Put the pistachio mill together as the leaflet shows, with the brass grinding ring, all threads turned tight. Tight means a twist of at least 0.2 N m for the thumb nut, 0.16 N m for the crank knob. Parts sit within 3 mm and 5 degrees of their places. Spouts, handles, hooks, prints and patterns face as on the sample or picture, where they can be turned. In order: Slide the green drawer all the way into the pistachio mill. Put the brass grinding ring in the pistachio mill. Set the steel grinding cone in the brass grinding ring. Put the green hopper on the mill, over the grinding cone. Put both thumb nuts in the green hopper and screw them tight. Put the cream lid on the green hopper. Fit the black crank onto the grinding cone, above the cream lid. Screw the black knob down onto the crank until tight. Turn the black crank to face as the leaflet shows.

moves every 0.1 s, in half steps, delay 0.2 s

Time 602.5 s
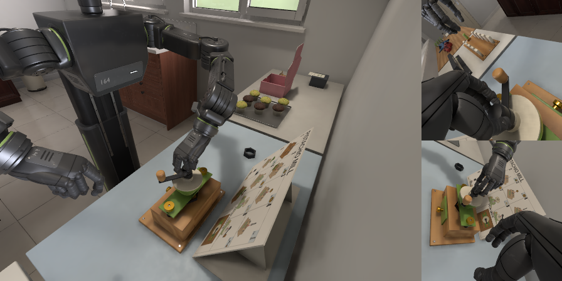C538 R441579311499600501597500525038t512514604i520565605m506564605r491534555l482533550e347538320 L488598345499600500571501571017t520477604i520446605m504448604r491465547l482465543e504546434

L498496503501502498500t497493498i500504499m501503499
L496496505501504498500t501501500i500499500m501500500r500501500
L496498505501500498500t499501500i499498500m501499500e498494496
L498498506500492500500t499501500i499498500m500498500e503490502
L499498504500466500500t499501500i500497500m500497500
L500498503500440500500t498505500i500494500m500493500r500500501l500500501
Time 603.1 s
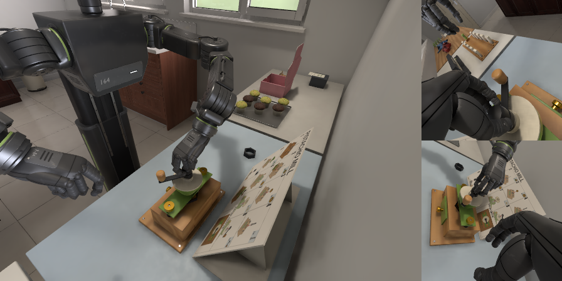C538 R441579310499600501597500525038t512514604i520565605m506564605r491534555l482533550e347538320 L487598345500600500571500570021t521480604i520445605m504446605r492465547l482465543e504546434

L500498503500422500500t495506500i500494500m500492500r500501503l500501501
L499496504497418500500t494504500m501494500r500499504l500501503e511428519
L499496504497440500500t495501500i500498500r500501505l501502505
hold
L499498504499484502500r500500502l500500503
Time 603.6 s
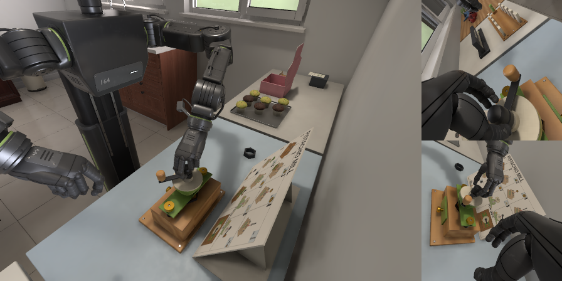C538 R441579311499600501597500525038t512514604i520565605m506564605r491534555l482533550e347538320 L488598345501600501536499593035t515485604i520438605m505438605r492465550l482466545e507538438

Lt499499500r500500502l500500501
Ll500500502
L499498504500500500500r500500502
L498498503t500498500i500503500m500502500
Lt500495500i500505500m500504500
Li500505500m500504500
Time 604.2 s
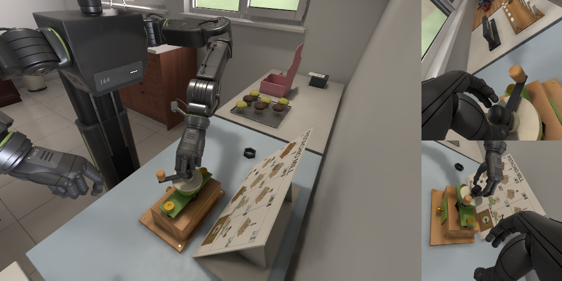C538 R441579311499600501597500525038t512514604i520565605m506564605r491534555l482533550e347538320 L488598346500600500526500597034t513484604i520438605m505437605r492466555l482467550e507533439

Lt500496500i500505500m500504500
Lt500501500i500505500m500504500
Li500505500m500504500
Li500501500m500504500
Lt500499500i500502499m500500501
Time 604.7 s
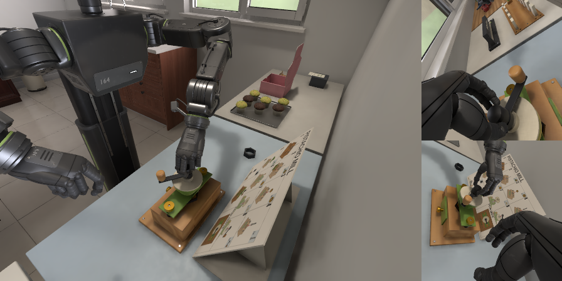C538 R441579311499600501597500525038t512514604i520565605m506564605r491534555l482533550e347538320 L487598346500600500526500597025t513481605i520444606m505443605r492466555l482467550e507533438

Lt501488498i499507498m500504498r500500499l500500499
Lt501479494i498511496m500508496r500500497l501500498
L499500504500502500500t501479494i498512497m500509496
L500498503500512500500i498512496m499509496l501500498
L500498503500522500500m499509497r500500498l500500498
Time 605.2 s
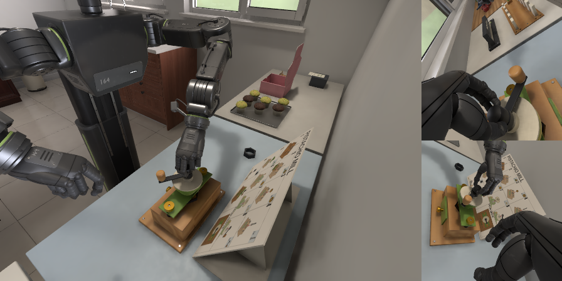C538 R441579311499600501597500525038t512514604i520565605m506564605r491534555l482533550e347538320 L487598346500600500526500596021t513479604i520446605m505445605r492466553l482467549e507533438

L500498503500532500500r500500498l500500498
L500498503500536500500t501478493i498513496r500500498l500500498
L500498503500538500500t501477492m500509496r500500498
L500498503500538500500t500475491i498514495m500510496r500500498l500499498
L500498503500538500500t498473490i498516494m500511495r500500498
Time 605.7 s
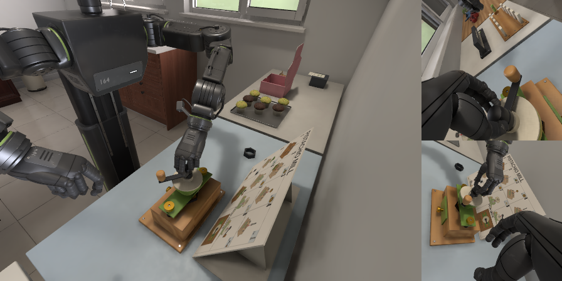C538 R441579311499600501597500525038t512514604i520565605m506564605r491534555l482533550e347538320 L487598345500600500542500591020t515479604i520447605m504447605r492466551l482467546e507538438

L500498503500538500500t497473489r500499498l500499498
L500498503500538500500t496473489
L500496503500538500500t494473490i497516494l500499499
L499496502500528500500
Lt492474490m501510496r499499499e489498484
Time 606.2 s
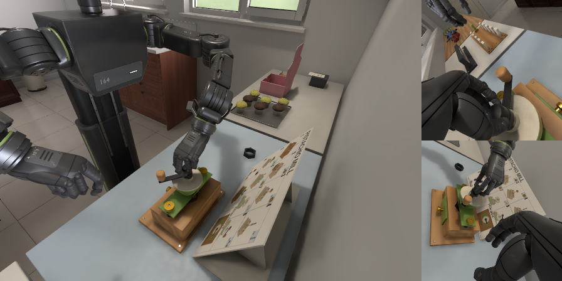C538 R441579311499600501597500525038t512514604i520565605m506564605r491534555l482533550e347538320 L488598345500600500564500577017t519477604i520447605m504448604r492465548l482466543e505544436

hold
Lt489474489
hold
hold
Lt494480493i499513496m500507497
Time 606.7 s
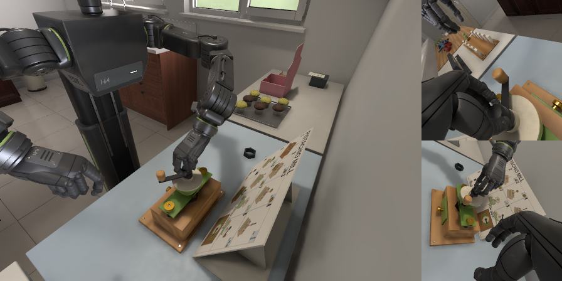C538 R441579311499600501597500525038t512514604i520565605m506564605r491534555l482533550e347538320 L487598345499600500571500571017t520477604i519447605m504448604r491465547l482465543e504545434

Lt496493498i500504499m500502499
Lt500501500i500499500m500499500
L499496504t499501500
Lt499501500i499498500m500498500
Lt498502500i500498500m500498500
Lt497505500i500494500m500494500r500500501l500500501
Lt494510500i500490500m501489500r500502503l500500502
Lt494507500r500501505l500501502
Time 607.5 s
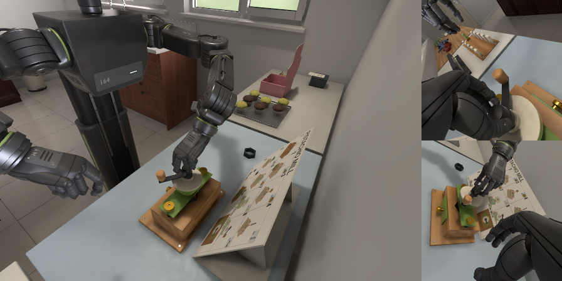C538 R441579311499600501597500525038t512514604i520565605m506564605r491534555l482533550e347538320 L487598345500600500571500571024t521481604i519443606m504445605r491465547l482465543e504545434

Lt495503500i501496499r500501503l501502504
Lr500500502l500501503
Lr500500502l500500503
Lt499499500l500500501
Lr500500502l500500501
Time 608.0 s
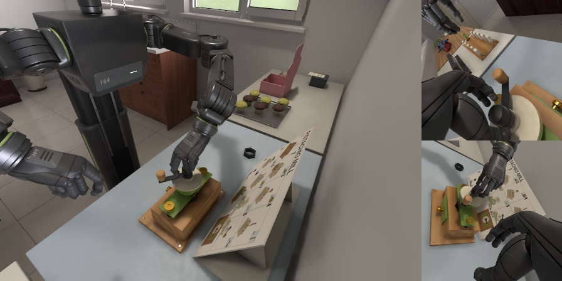C538 R441579311499600501597500525038t512514604i520565605m506564605r491534555l482533550e347538320 L487598345500600500571500571041t513488604i520435605m505434605r491466552l481466548e504545434

L498498503l501500501
Lr500500502
L496496505
L498492506l500501501
L499484504
L502468501
L504456498
L508446493
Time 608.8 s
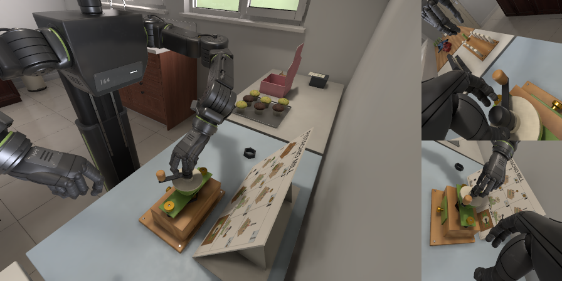C538 R441579311499600501597500525038t512514604i520565605m506564605r491534555l482533550e347538320 L487597346500600500571500571040t513487604i520435605m505434605r491466555l482467550e504544434

L510444490
L512452491
L511466493
L506478495
hold
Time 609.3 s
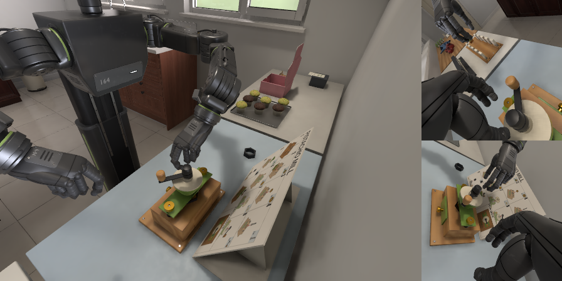C538 R441579311499600501597500525038t512514604i520565605m506564605r491534555l482533550e347538320 L489588344500600501571500570040t513487604i520435605m505434605r491466555l482467550e503540432

hold
hold
hold
L489500504t500497500i500501500
L478504503500498500500t501488499i499505500m500505500r500500499l501500499
L456508498500496500500t500497500i500501500m501501500r501500500l501500500
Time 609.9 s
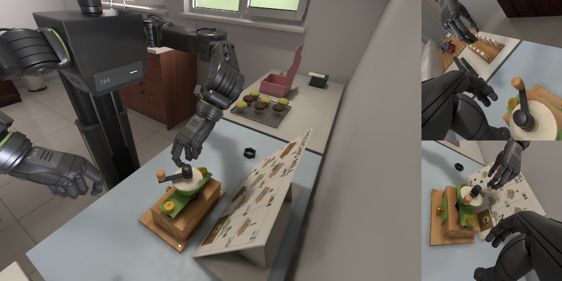C538 R441579311499600501597500525038t512514604i520565605m506564605r491534555l482533550e347538320 L490585343500600500571500571040t513487604i520435605m505434605r491466555l482467550e503539431

L435512495500494500500t500488498i499506500m500506499r500500499l500499499e494496495
L421518494498494499500t499505500i500499500m500499500r500500501l500500501e493496489
L416526493498494499500m500499501e490500487
L430538496497494500500e493506487
L447546497
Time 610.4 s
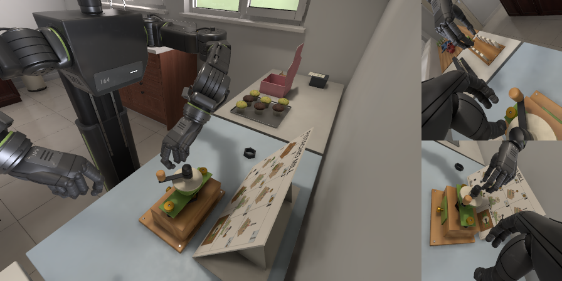C538 R441579311499600501597500525038t512514604i520565605m506564605r491534555l482533550e347538320 L481587342500600501569499572026t513477603i519439605m505439604r492466555l482467549e502538431

L467548500499496502500
L483546502
L493536502
L498526503500500500500
hold
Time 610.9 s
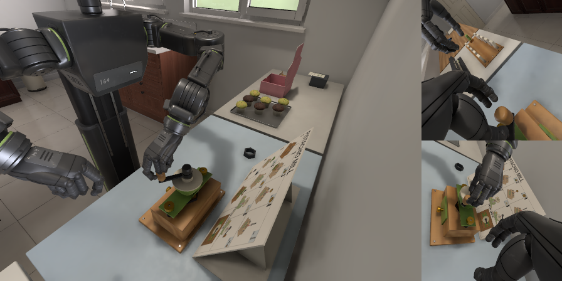C538 R441579311499600501597500525038t512514604i520565605m506564605r491534555l482533550e347538320 L471596341500600500567500575036t512485604i520437605m505436605r492466556l482467550e501541429

hold
hold
hold
Lt500498501i500502501m500503500
Lt500495501i500504501m500505500
Lt500495500i500504500m500505500
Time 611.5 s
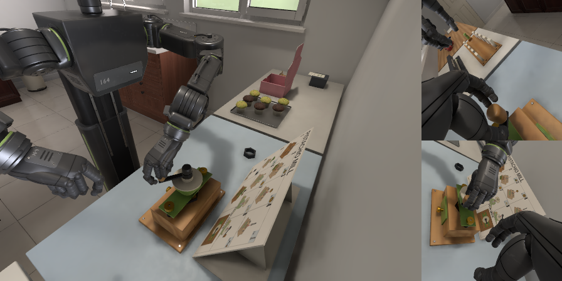C538 R441579311499600501597500525038t512514604i520565605m506564605r491534555l482533550e347538320 L471600341500600500567500575036t512485604i520437605m505436605r492466556l482467550e501543429

Lt500494500i500506500m500505500
Lt500494500i500506500m500505500
Li500505500m500505500
Lt500495500i500506500m500506500
Lt500498499i500502499m500501499
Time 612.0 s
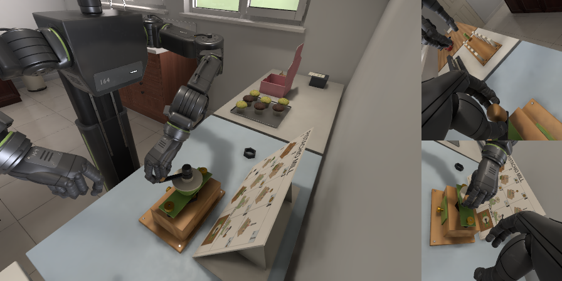C538 R441579311499600501597500525038t512514604i520565605m506564605r491534555l482533550e347538320 L471600341500600500567500575021t512478605i520444606m505444606r492466556l482467550e501543429

Lt501494498i500503498m500502498r500500499l500500499
Lt501489497i499505498m500504498r500500497l501500498
Lt501490497
L500498500500494500500l501500498
L502498494500484500500r500500498l500500498
